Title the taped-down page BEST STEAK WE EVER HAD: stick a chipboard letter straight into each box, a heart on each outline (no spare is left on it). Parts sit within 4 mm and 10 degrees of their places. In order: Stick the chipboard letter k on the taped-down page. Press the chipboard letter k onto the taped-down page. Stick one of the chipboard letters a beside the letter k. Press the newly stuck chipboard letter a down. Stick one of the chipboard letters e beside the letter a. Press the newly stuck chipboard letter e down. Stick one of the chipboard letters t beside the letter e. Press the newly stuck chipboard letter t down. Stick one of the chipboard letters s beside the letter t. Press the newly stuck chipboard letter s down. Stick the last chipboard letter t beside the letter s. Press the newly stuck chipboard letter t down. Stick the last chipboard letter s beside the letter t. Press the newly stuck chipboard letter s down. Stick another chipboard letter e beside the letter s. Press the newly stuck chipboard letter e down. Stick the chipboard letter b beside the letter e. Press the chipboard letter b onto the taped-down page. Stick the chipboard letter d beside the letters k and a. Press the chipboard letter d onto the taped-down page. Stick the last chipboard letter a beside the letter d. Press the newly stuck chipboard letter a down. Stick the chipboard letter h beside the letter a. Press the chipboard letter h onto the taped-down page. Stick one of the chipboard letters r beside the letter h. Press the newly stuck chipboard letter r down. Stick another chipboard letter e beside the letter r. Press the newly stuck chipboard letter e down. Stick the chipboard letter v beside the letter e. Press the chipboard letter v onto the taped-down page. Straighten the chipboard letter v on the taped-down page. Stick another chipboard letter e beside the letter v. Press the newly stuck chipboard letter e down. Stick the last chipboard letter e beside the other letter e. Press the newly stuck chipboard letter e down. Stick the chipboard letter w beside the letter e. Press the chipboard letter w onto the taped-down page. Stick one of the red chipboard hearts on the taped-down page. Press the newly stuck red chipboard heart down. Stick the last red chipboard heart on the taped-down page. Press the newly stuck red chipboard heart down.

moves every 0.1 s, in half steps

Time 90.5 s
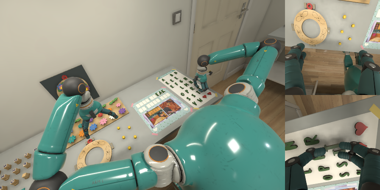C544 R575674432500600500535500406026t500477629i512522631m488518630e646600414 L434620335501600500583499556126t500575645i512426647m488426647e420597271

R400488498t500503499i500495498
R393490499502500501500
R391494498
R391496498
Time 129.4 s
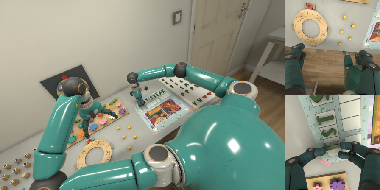C544 R466674413500600500536500407027t500477629i512523631m488519630e541619418 L434620335501600500583499556126t500575645i512426647m488426647e420597271

R500506500500504500500
R499514502500506500500
R499514502
R500510500500502500500
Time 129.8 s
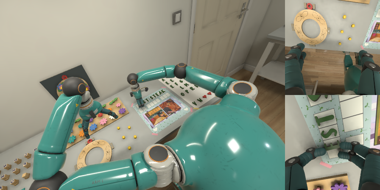C544 R466676414500600500534500406027t500477629i512523631m488519630e541620418 L434620335501600500583499556126t500575645i512426647m488426647e420597271

R500508500
R500506500t500502499
Rt500501500i500499500
Rt500499500i500501500m500501500
Rt500498500i500503500m500502500
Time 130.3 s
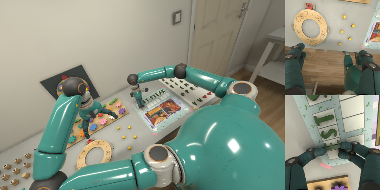C544 R466677414500600500533500406027t500477630i512523631m488519630e541620418 L434620335501600500583499556126t500575645i512426647m488426647e420597271

Rt500497500m500503500
Rm500504500
Ri500500499
Rm500503501
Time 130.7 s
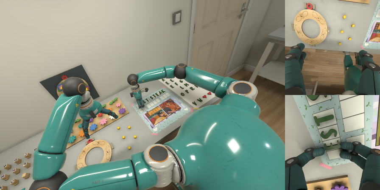C544 R466677414500600500533500406033t500474630i512525631m488523630e541620418 L434620335501600500583499556126t500575645i512426647m488426647e420597271

R500498500
R500494500
R502490496
R510492487
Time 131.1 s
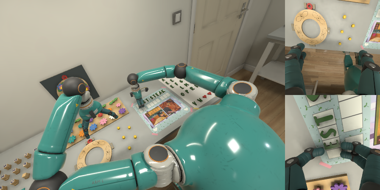C544 R467676413500600500533500406034t500474630i512525630m488524631e541620418 L434620335501600500583499556126t500575645i512426647m488426647e420597271

R516496479
R516500479
R511504485
R505510494
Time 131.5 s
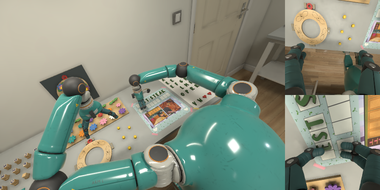C544 R470676409500600500533500406034t500474630i512525630m488524631e544620420 L434620335501600500583499556126t500575645i512426647m488426647e420597271

R501514498
R500512500
hold
R501508498
hold
R501506498t500500502
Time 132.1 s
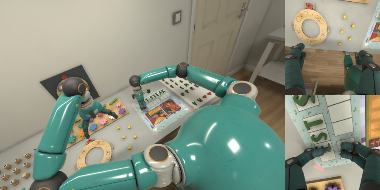C544 R470677409499600501533501406033t500474628i512525630m488524631e544621421 L434620335501600500583499556126t500575645i512426647m488426647e420597271

R501496498
R502486501
R508480510
R518480524t500498500i500502500m500502500
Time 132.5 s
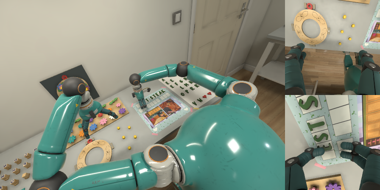C544 R471674411500600500533500406033t500474630i512525630m488525631e544619421 L434620335501600500583499556126t500575645i512426647m488426647e420597271

R533482539
R546484554i500501500
R557488568498498499500
R561492574
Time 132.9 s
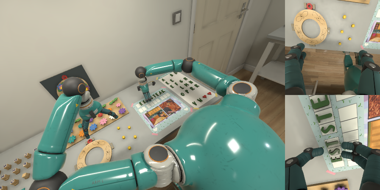C544 R481671423500600500534500406037t500472630i512526630m488526631e554618427 L434620335501600500583499556126t500575645i512426647m488426647e420597271

R563496575
R564500576e561490526
R564502577
R562500577
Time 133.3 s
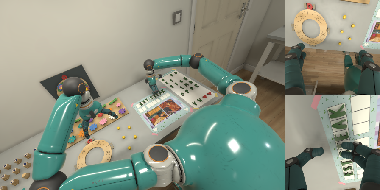C544 R495671440500600500534500406037t500472630i512526630m488526631e568616433 L434620335501600500583499556126t500575645i512426647m488426647e420597270

R563500575500498500500
R564500576
R564500576
R562500577
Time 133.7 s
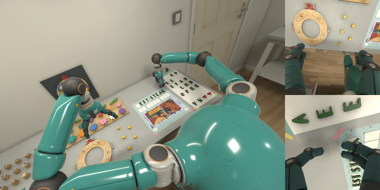C544 R509671456500600500535500406037t500472630i512526630m488526631e580616436 L434620335501600500583499556126t500575645i512426647m488426647e420597270

R562500577
R563500575
R563500575501498498500
R563500575
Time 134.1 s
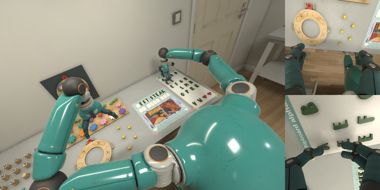C544 R522671473500600500536499407037t500472630i512526630m488526631e587616437 L434620335501600500583499556126t500575645i512426647m488426647e420597270

R560504571
R555506567502500501500
R544508553
R533510539
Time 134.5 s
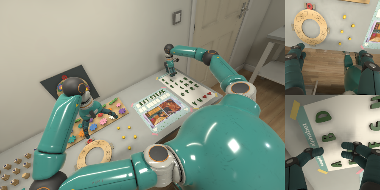C544 R533672486500600500536500407037t500472630i512526630m488526631e589616437 L434620335501600500583499556126t500575645i512426647m488426647e420597270

R517506521
hold
hold
hold
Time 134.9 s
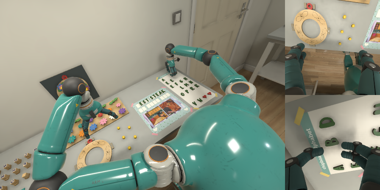C544 R534673488500600500536500407037t500472630i512526630m488526631e589617437 L434620335501600500583499556126t500575645i512426647m488426647e420597270

R500512500500498500500
R498520499
R498522499
R498514499
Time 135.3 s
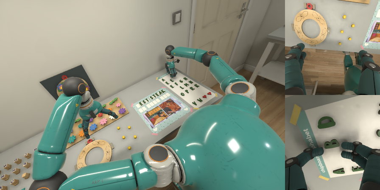C544 R534676488500600500537500407037t500472630i512526630m488526631e589618437 L434620335501600500583499556126t500575645i512426647m488426647e420597271

R500510500
R500508500
hold
hold
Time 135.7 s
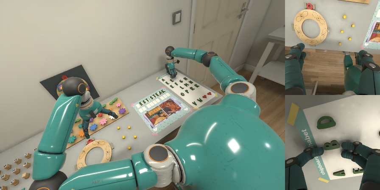C544 R534678488500600500537500407037t500472630i512526630m488526631e589619437 L434620335501600500583499556126t500575645i512426647m488426647e420597270

Rt500505500i500496500m500496500
Rt500506500i500495500m500495500
Ri500495500m500495500
Rt500499499i500495500m500495500
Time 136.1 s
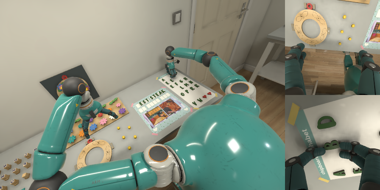C544 R534677488500600500537500407029t500476630i512522631m488522631e589619437 L434620335501600500583499556126t500575645i512426647m488426647e420597270

Rt500499499i500499500m500500499
Rt500502498i500499499m500500499
Rt500501499
R500500500t500502499i500498499m500499500
R500498500t500502500
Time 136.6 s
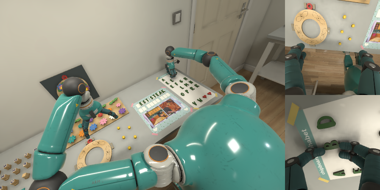C544 R534677488500600500537500407028t500475629i512522630m488521630e589619437 L434620335501600500583499556126t500575645i512426647m488426647e420597270

R499494497
R495490496m500499500
R487486485
R473482472t500502499
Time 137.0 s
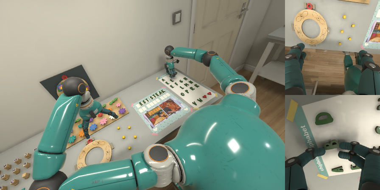C544 R532675485500600500537500407028t500476630i512522630m488520630e589618437 L434620335501600500583499556126t500575645i512426647m488426647e420597270

R456482456
R443484441
R434488433
R431490429
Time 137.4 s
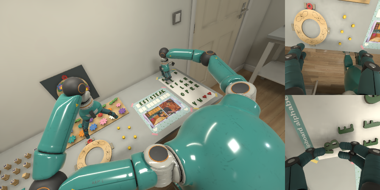C544 R520672472500600500537500407027t500476629i512522630m488519630e586617437 L434620335501600500583499556126t500575645i512426647m488426647e420597270

R430492426
R428494426
R428496426
R428498426e450494490
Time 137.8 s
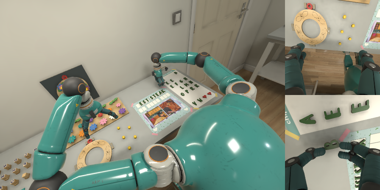C544 R504671456500600500537500407027t500476629i512522630m488519630e578617436 L434620335501600500583499556126t500575645i512426647m488426647e420597271

R430498426
R430500426
R429500428
R428500426
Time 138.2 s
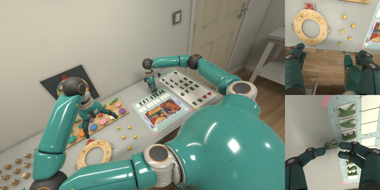C544 R489671440500600500537500407027t500476629i512522630m488519630e565616432 L434620335501600500583500556126t500575645i512426647m488426647e420597271

R428500426
R428500426
R430504426
R429508428
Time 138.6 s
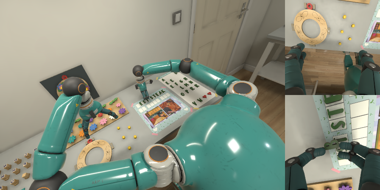C544 R474671424500600500537500407027t500476629i512522630m488519630e550617425 L434620335500600500583500556126t500575645i512426647m488426647e420597271

R432512432
R439510437
R452510447
R465510462
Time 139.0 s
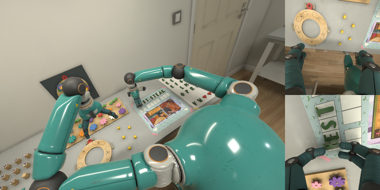C544 R462674411500600500537500407027t500476629i512522630m488519630e537618415 L434620335501600500583499556126t500575645i512426647m488426647e420597271

R481506480
hold
hold
hold
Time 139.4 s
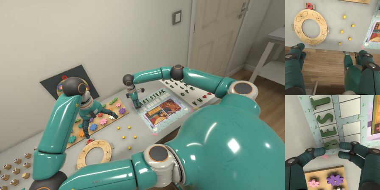C544 R460674409500600500537500407027t500476629i512522630m488519630e535618413 L434620335501600500583499556126t500575645i512426647m488426647e420597271

R499508502500506500500
R499514502500510500500
R499514502
R500510500500502500500
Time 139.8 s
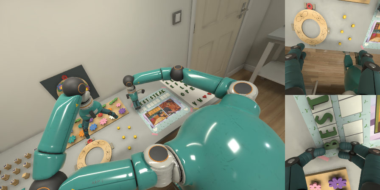C544 R460676410500600500533500405027t500476629i512522630m488519630e535619413 L434620335501600500583499556126t500575645i512426647m488426647e420597271

R500508500
R500506500
Rt500501500i500499500
R500500500t500499500i500501500m500501500
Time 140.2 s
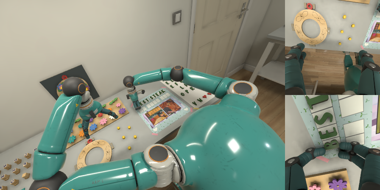C544 R460677410500600500532500405027t500476630i512522630m488520630e535620413 L434620335501600500583499556126t500575645i512426647m488426647e420597271

Rt500498500i500503500m500502500
Rt500497500m500503500
Rt500499500m500504500
hold
